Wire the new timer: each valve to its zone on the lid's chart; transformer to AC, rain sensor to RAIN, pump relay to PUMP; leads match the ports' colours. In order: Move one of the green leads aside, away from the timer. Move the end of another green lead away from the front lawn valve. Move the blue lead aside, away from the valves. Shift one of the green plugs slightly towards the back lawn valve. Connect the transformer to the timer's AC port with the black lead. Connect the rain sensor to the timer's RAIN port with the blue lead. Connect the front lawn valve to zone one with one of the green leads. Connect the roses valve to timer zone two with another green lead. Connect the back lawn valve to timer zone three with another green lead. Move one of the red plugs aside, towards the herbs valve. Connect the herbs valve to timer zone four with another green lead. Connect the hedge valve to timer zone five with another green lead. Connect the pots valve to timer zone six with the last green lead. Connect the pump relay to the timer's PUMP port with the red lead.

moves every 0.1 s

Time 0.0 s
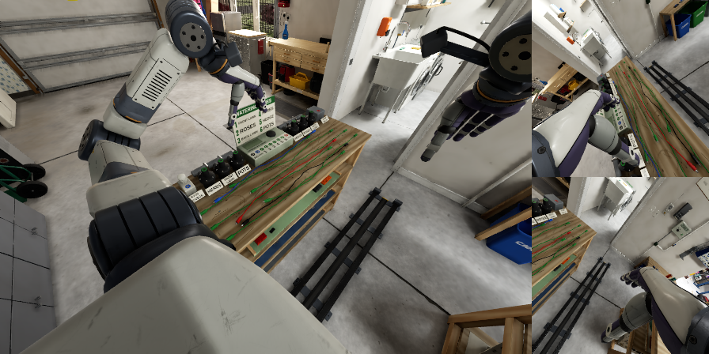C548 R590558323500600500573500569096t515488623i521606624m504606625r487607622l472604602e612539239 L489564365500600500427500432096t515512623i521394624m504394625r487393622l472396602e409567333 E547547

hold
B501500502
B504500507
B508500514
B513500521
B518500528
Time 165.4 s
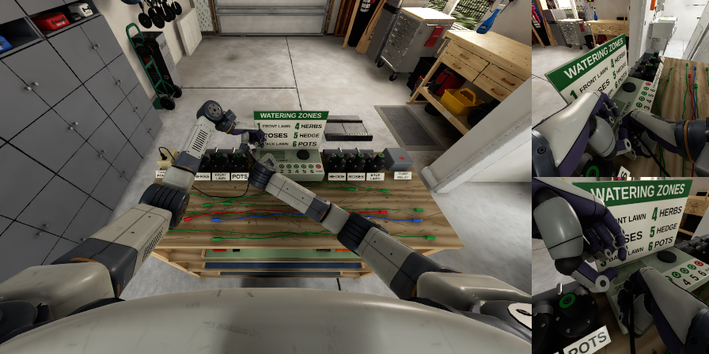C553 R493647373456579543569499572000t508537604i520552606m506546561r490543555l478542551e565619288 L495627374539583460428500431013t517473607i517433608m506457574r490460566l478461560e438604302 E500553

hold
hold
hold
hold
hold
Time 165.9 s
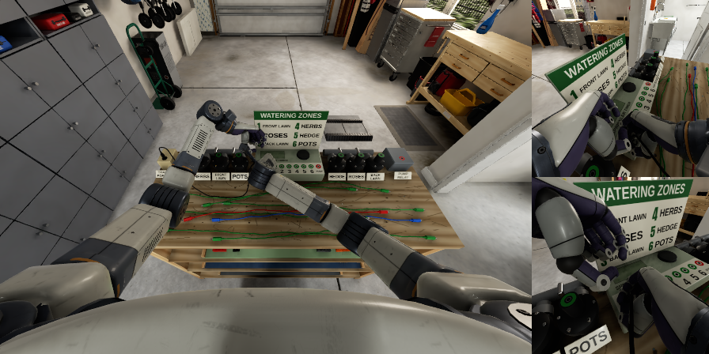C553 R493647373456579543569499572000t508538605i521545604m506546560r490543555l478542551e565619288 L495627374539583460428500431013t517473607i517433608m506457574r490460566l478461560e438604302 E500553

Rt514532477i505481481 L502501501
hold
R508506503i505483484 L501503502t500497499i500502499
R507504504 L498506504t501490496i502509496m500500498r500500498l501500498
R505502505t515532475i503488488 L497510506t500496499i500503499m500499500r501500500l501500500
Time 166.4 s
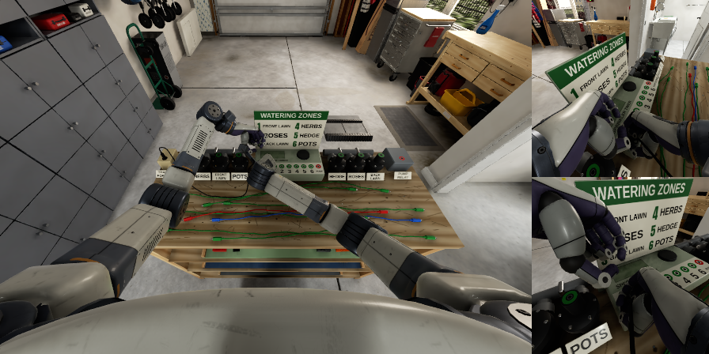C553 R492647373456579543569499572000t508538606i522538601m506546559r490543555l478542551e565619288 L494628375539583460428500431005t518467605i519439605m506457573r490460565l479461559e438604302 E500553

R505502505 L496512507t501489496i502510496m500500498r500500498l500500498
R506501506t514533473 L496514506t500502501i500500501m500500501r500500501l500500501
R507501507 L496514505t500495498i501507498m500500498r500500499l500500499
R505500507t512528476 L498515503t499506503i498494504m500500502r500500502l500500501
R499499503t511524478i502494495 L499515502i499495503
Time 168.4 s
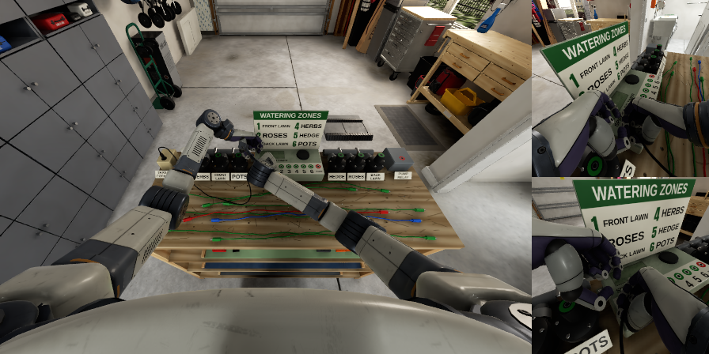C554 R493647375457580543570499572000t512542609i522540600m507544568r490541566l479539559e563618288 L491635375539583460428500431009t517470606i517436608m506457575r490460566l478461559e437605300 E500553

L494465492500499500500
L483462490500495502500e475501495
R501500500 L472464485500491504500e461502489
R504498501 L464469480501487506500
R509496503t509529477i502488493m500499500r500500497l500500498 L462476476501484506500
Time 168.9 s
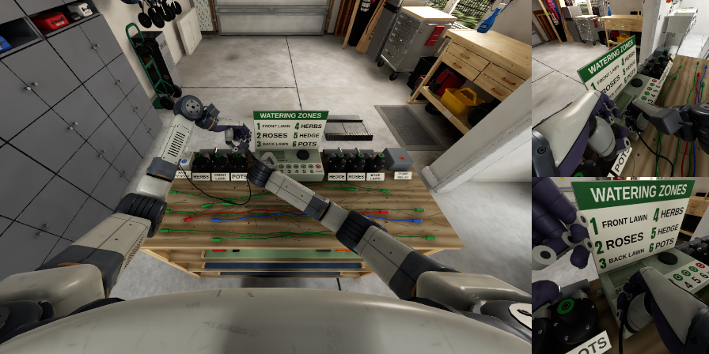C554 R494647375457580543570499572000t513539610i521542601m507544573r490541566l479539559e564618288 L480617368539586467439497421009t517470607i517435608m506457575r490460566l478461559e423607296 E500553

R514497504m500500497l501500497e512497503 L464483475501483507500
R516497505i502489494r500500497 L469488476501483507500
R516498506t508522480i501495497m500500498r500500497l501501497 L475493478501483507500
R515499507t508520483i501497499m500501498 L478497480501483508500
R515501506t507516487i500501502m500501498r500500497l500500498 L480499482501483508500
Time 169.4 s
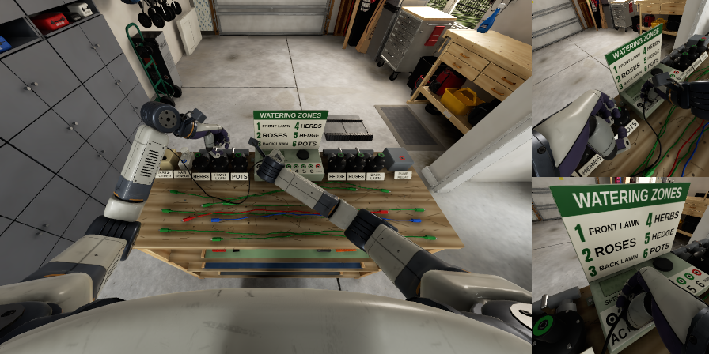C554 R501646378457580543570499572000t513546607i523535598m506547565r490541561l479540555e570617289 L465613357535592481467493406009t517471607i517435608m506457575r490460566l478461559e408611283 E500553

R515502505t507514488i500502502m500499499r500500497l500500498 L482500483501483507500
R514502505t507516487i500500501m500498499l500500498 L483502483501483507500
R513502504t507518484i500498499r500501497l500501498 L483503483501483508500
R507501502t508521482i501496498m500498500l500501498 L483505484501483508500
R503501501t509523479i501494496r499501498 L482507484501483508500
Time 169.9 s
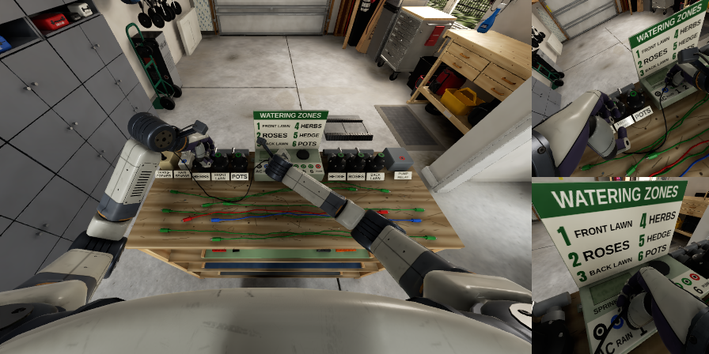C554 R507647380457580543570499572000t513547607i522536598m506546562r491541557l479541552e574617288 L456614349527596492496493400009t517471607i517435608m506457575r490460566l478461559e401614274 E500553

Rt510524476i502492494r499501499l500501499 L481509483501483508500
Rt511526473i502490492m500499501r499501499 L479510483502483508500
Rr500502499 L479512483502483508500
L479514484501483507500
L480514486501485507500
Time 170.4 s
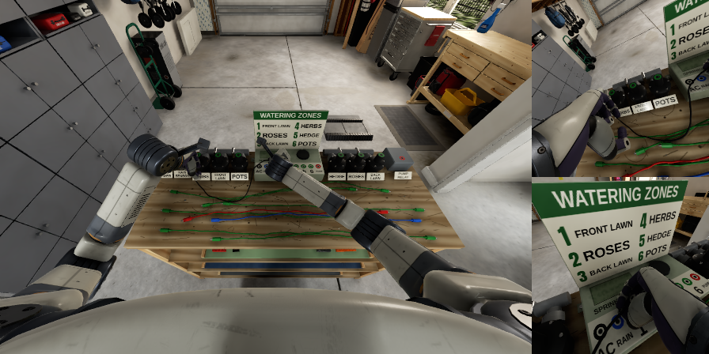C554 R507647380457580543570499572000t512550606i523531594m506546562r490543556l478542551e574617288 L444620341514599503530498405009t517471607i517435608m506457575r490460566l478461559e397616264 E500553

Ri502494495 L483513490501489506500
Rt511521477i501498500 L490508494500494503500
Rt510518482i500501504m500499501l500500499 L497503498500497501500
Rt509514486i499504506m500499500r500501498l500501498 L500500500
Rt508511490i498507507m500500499
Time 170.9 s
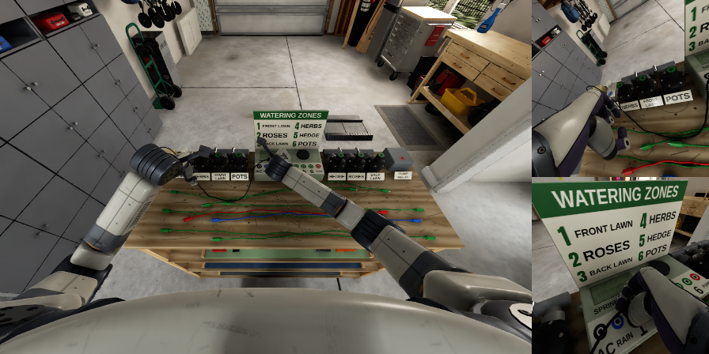C554 R507647380457580543570499572000t513552604i524529593m506546560r490544555l478542550e574617288 L441623338510599505538501407009t517471607i517435608m506457575r490460566l478461559e396617260 E500553

Rt508509491i498508507m500500501
Rt508512488i498505505m500499501r499500500l500500501
Rt509513487i499504505m500499502r499500501
Rt509515485i499502504
Rt510518481i500500502m500499502l501499501
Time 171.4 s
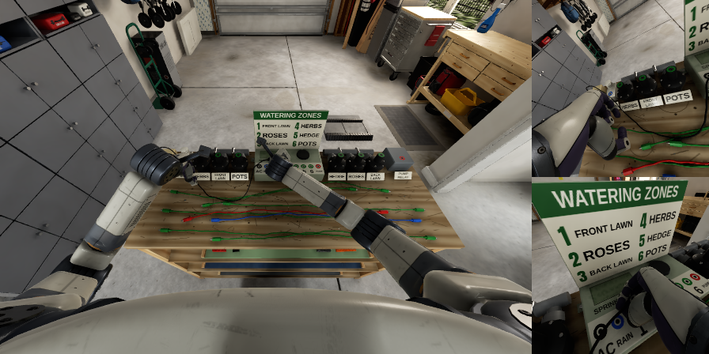C554 R507647380457580543570499572000t512552605i524529593m506546560r489544555l477543550e574617288 L441623338510599504538500407009t517471607i517435608m506457575r490460566l478461559e396617260 E500553

Rt511520479i500499501
Rt511520478i500498500
Rt511520478
Rt510519480i500500501
R500499500t508510491i498509509m500500502r500499502l500499501
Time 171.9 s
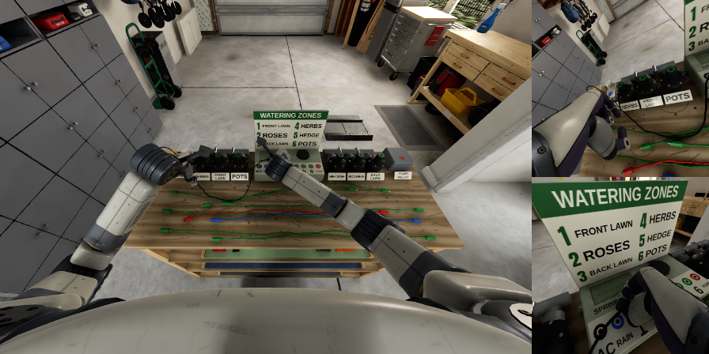C554 R507647380457580543570499572000t513553604i524528593m506546560r489544555l478542551e574617288 L441623338510599504538500407009t517471607i517435608m506457575r490460566l478461559e396617260 E500553

R500497500t503488504i494531518m500497508r501498505l501498505
R500497500t501465508i492547520m500498509r501496507
R500498500t502460508i492551519m500498513r500499505l501499507
R500499500t503471503m500500509r500500502
R500498500500500499500t501487500m500500505r500500502
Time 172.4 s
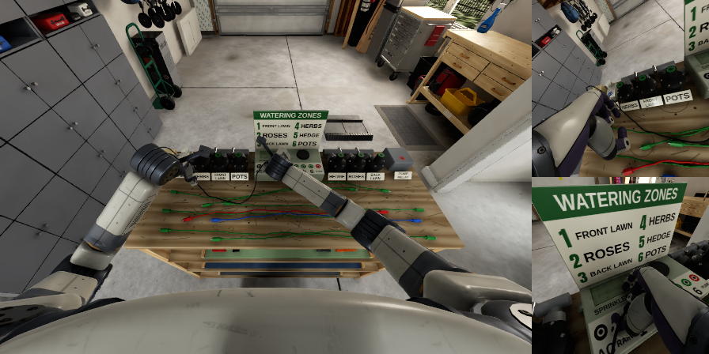C554 R507646380457580543570499572033t514514613i516580613m506544574r490541562l479539559e574617288 L441623338510599504538500407009t517471607i517435608m506457575r490460566l478461559e396617260 E500553

R500498500497498495500t501496499i499504500r500500502
R500498499493495491500e499488512
R500498500491493489500r500500502
R501498500490493488500
R500499499490493488500
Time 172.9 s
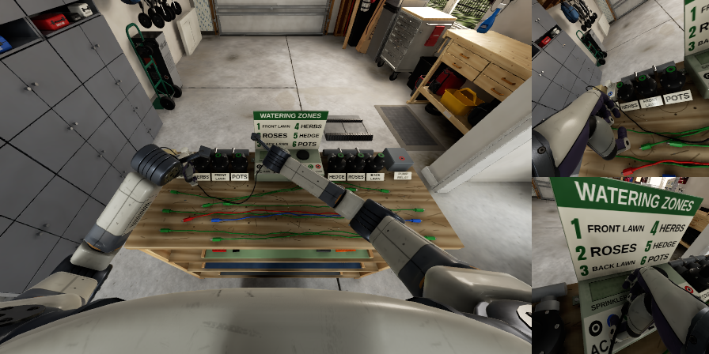C554 R508645379468591528562498578036t515512612i515582613m506544574r490541565l479540559e573612293 L441623338510599504538500407009t517471607i517435608m506457575r490460566l478461559e396617260 E500553

R500498499490493488500
R500498499490493488500
R500498500491494487500
R501498500491494487500
R500498500491494488500
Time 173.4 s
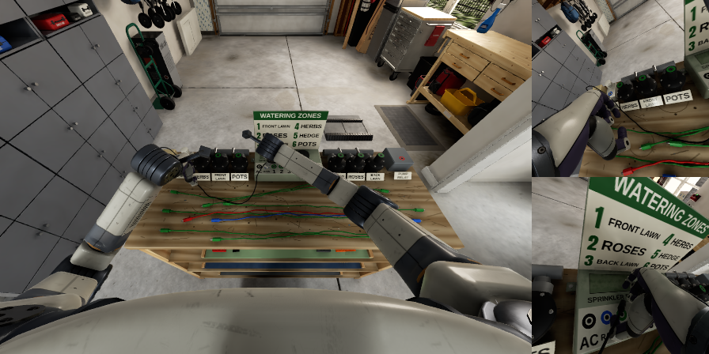C554 R509645378487599509553499585036t515512612i515582613m506544574r490541565l479540559e568606300 L441623338510599504538500407009t517471607i517435608m506457575r490460566l478461559e396617260 E500553

R500499499494496493500
R500499499497498497500
hold
hold
hold
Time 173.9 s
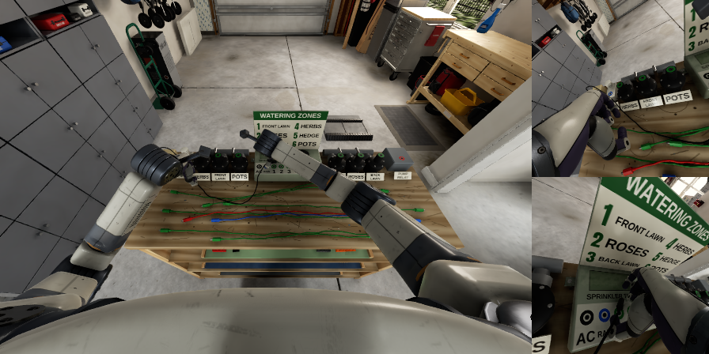C554 R509645377492600505550500587036t515512612i515582613m506544574r490541565l479540559e566604302 L441623338510599504538500407009t517471607i517435608m506457575r490460566l478461559e396617260 E500553

hold
R501500499t501496507i501504510
R502500497t502492511
R504501495i500505508
R504501493t500497504
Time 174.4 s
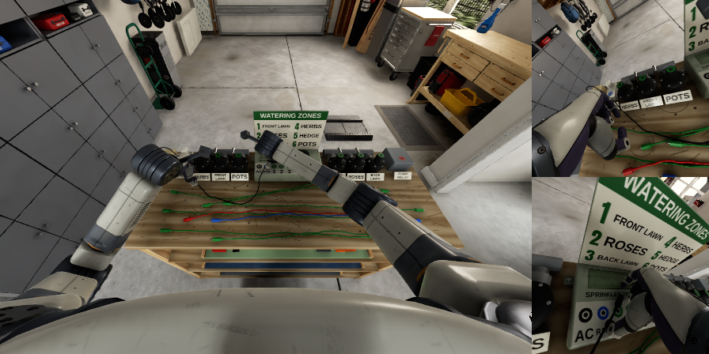C554 R510645376491600505550500587047t516504623i515588624m506544574r490541565l479540559e567604301 L441623338510599504538500407009t517471607i517435608m506457575r490460566l478461559e396617260 E500553

R505500493t499500501
R505500494
hold
R501500499
R500500500
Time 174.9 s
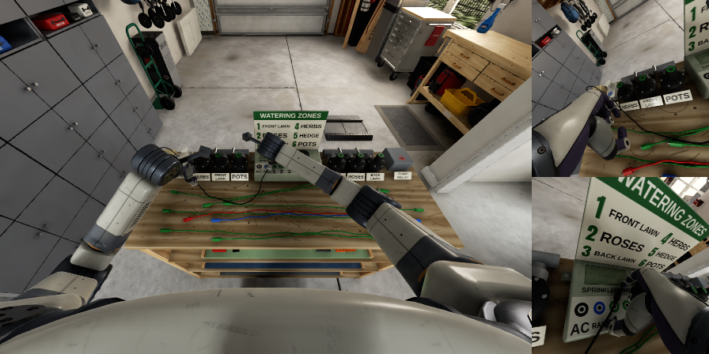C554 R511645374491600505550500587047t515505623i515589624m506544574r490541565l479540559e570605300 L441623338510599504538500407009t517471607i517435608m506457575r490460566l478461559e396617260 E500553

hold
hold
R503500499
R505499497
R506497496e509498500
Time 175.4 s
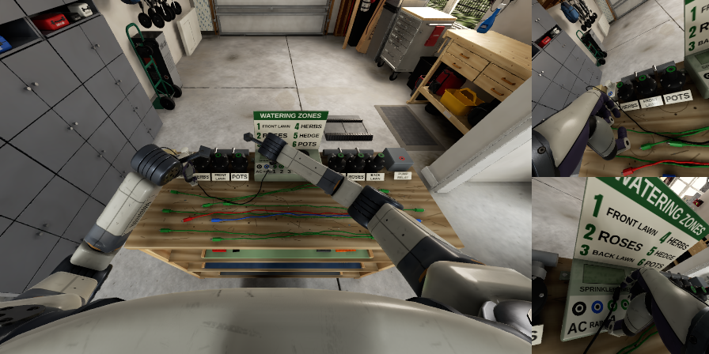C554 R513644373491600505550500587047t515505623i515589624m506544574r490541565l479540559e571605299 L441623338510599504538500407009t517471607i517435608m506457575r490460566l478461559e396617260 E500553

R506494497
R505490498
R502487498
R501486499
R499486500
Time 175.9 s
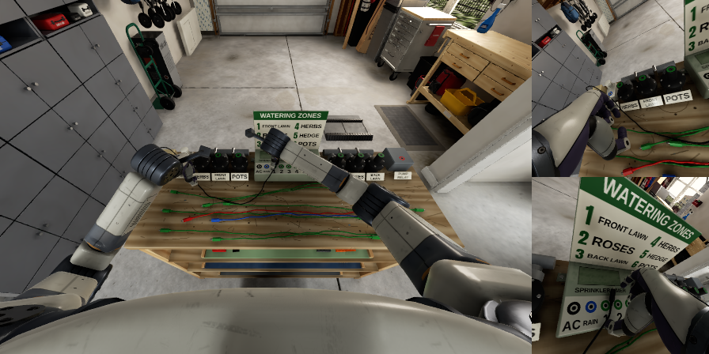C554 R514639372491599505550500587047t515505623i515589624m506544574r490541565l479540559e574604300 L441623338510599504538500407009t517471607i517435608m506457575r490460566l478461559e396617260 E500553

R500492501
hold
R500500500
hold
hold
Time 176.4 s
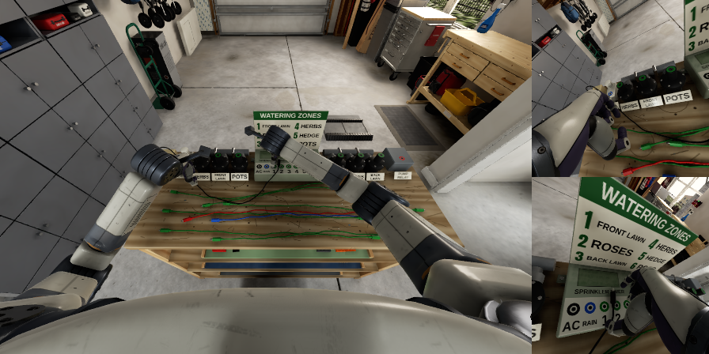C554 R514637372491600505550500587047t515505623i515589624m506544574r490541565l479540559e573603301 L441623338510599504538500407009t517471607i517435608m506457575r490460566l478461559e396617260 E500553

hold
hold
R501499500502494496500t500503496i500494491
R501498500504487493500t501509489i501488483
R502498500505484491500t500511484i501490485
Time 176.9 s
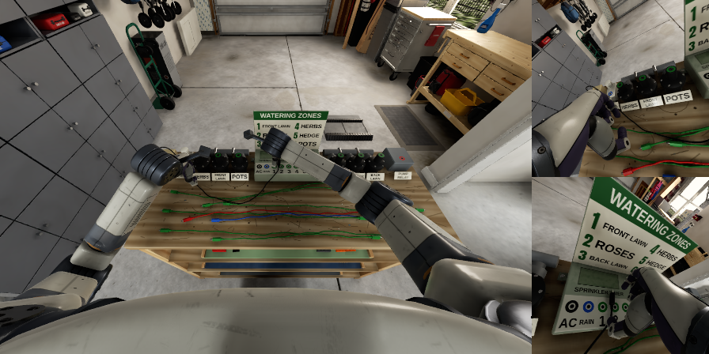C554 R515637373497600508540494592034t516512617i515579612m506544574r490541565l479540559e575602301 L441623338510599504538500407009t517471607i517435608m506457575r490460566l478461559e396617260 E500553

R501498500505484491500t501510487i502491492
R501499500505484490500t501510493i502491498
R501500500505484490500t501510498i502488500
R502501499505484491500t501511499i501493500e515493500
R502501499505484491500i500495500
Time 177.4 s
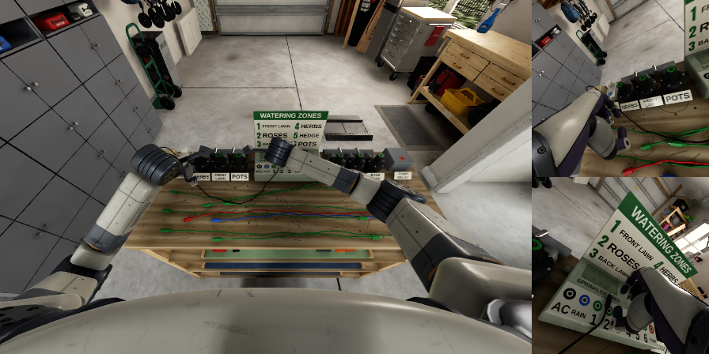C554 R516636373511598518510481598012t517527606i518565608m506544574r490541565l479540559e581600301 L441623338510599504538500407009t517471607i517435608m506457575r490460566l478461559e396617260 E500553

R502501500505484491500i500497500
R500502500504484491500t500500499i500497499
R500502500504484491500t500506496i502487494m500500498r500500499l500500498
R500501500505483491500t500501500i500499500m500499500r500500501l500499500
R501502500505484491500t501507498i501493497m500500499r500500499l500500499
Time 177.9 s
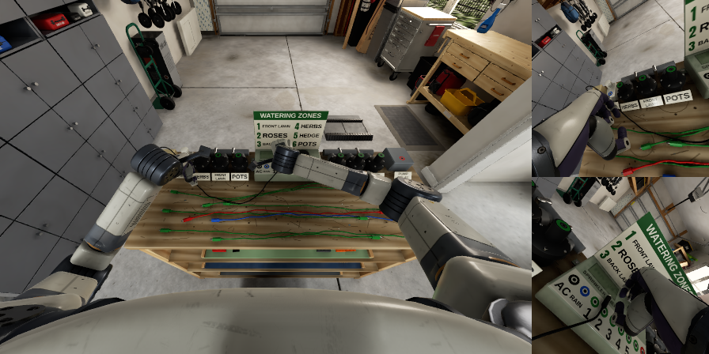C554 R516637373520593531478474594003t518533605i519558606m506543574r490540565l478539559e588597300 L441623338510599504538500407009t517471607i517435608m506457575r490460566l478461559e396617260 E500553

R500502500505484491500t500498502i499506503m500500501r500500501l500500501
R500502500505484491500e512491500
R500502500505484491500
R501502500505484491500
R500502499505484491500
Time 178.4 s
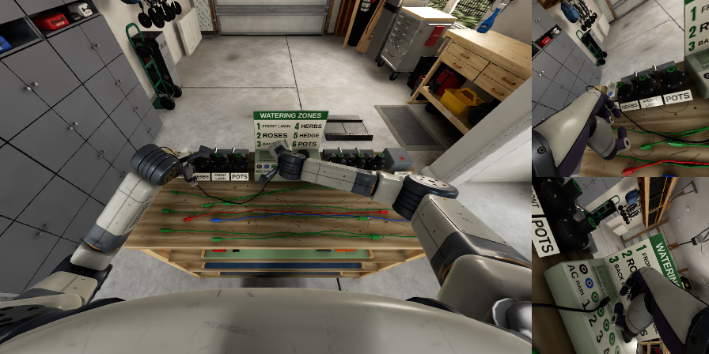C554 R517638374524586545448472581006t518531606i518562608m506543574r490540566l478539559e594593300 L441623338510599504538500407009t517471607i517435608m506457575r490460566l478461559e396617260 E500553

R500502500505484490500
R500502500504484490500
R500502501504484491500
R500502500505484491500
R500502500505484491500e509488501
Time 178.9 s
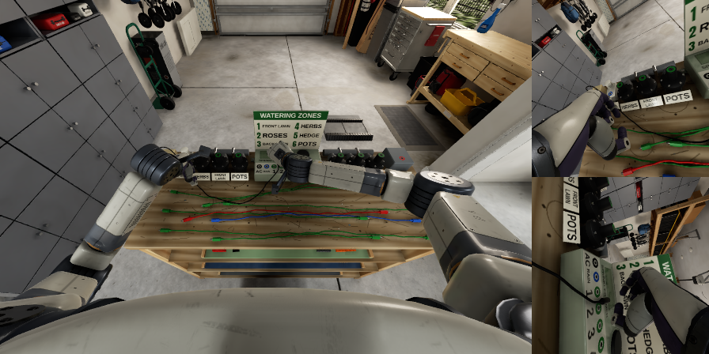C554 R517638374524577559423478560006t518531606i518562608m506543574r490540566l478539559e598589299 L441623338510599504538500407009t517471607i517435608m506457575r490460566l478461559e396617260 E500553

R500502500505484491500
R500502500504484491500
R500502500504484491500
R500502500505484491500
R500502499505484491500
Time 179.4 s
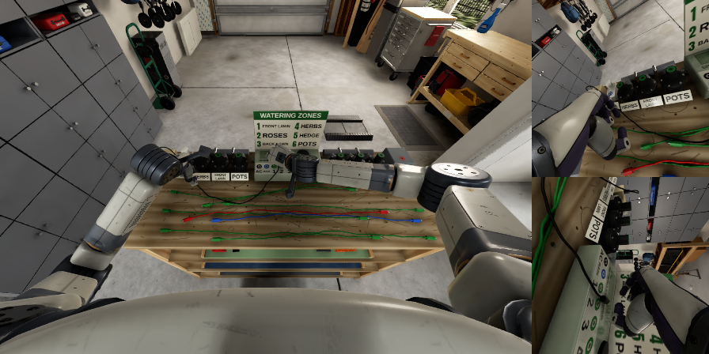C554 R516639375517568571407488534006t518531606i518562608m506543574r490540566l478539559e602583300 L441623338510599504538500407009t517471607i517435608m506457575r490460566l478461559e396617260 E500553

R500502499505484491500
R501502500504484491500
R500505500504486492500
R500506500503489494500
R499505500
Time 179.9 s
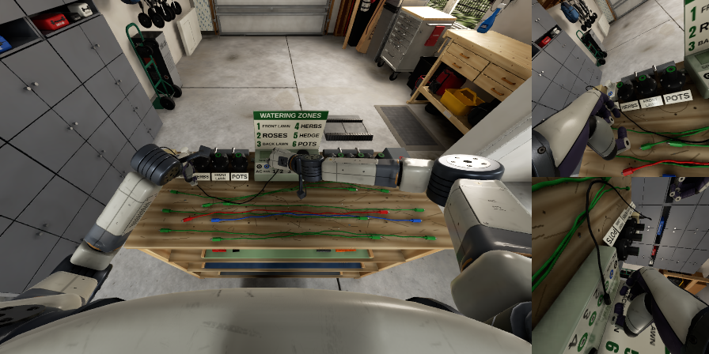C554 R516641375508561579401499511006t518531606i518562608m506543574r490540566l478539559e603578301 L441623338510599504538500407009t517471607i517435608m506457575r490460566l478461559e396617260 E500553

R500502500500498499500
hold
R500500500
hold
R499505500
R499511499500500499500
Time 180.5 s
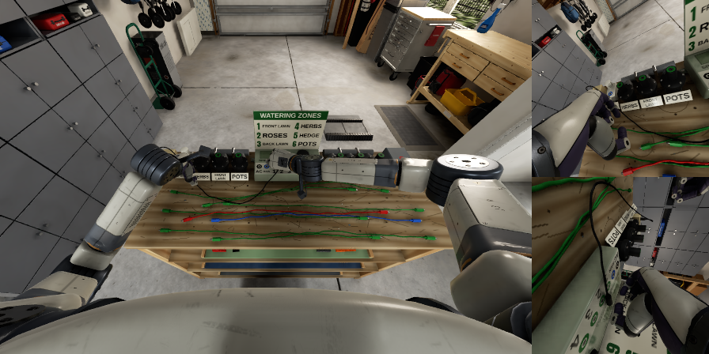C554 R516642375508562578401500510006t518531606i518562608m506543574r490540566l478539559e603578301 L441623338510599504538500407009t517471607i517435608m506457575r490460566l478461559e396617260 E500553

R499514499
R500512500
R500509500
R500507499
R500504500
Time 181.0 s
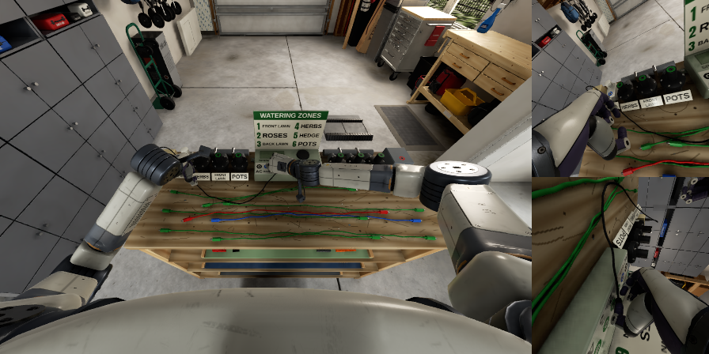C554 R516647375508561578401501510006t518531606i518562608m506543574r490540566l478539559e602582300 L441623338510599504538500407009t517471607i517435608m506457575r490460566l478461559e396617260 E500553

R500504500
hold
hold
hold
Rt500505500i500495500
hold
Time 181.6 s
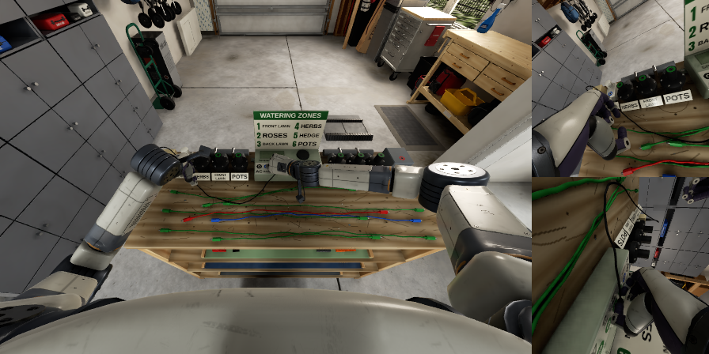C554 R516648375508561578401501510003t518533606i518560608m506543574r490540566l478539559e602583300 L441623338510599504538500407009t517471607i517435608m506457575r490460566l478461559e396617260 E500553

Ri501495500
Rt500498500i500499500
Rt501509494i502489493m500500498r500500499l501500499
Rt503521487i505480485m500500497r500500497l501500497
Rt504529479i506474478m500500497
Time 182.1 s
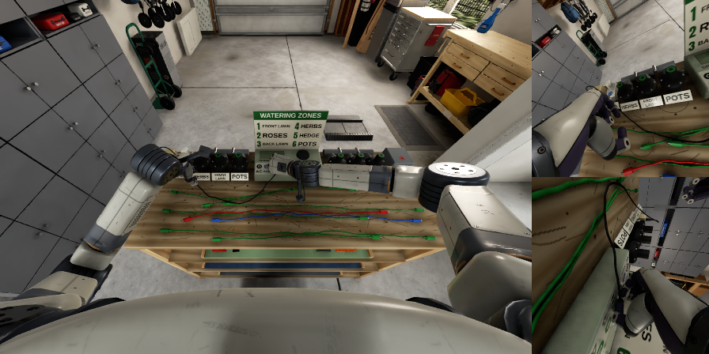C554 R516648375508561579401501510002t518534607i518558608m507544572r490540564l479539557e602583300 L441623338510599504538500407009t517471607i517435608m506457575r490460566l478461559e396617260 E500553

Rt504528479m500500497r500500497
Rt505530476i507473478m500500497r500500497l500500498
Rt505531475i506474480m500500497l500500498
Rt504522484i504481486m500500497r500500497l501501498
Rt504523483i505480485m500500497r500500497l501501498
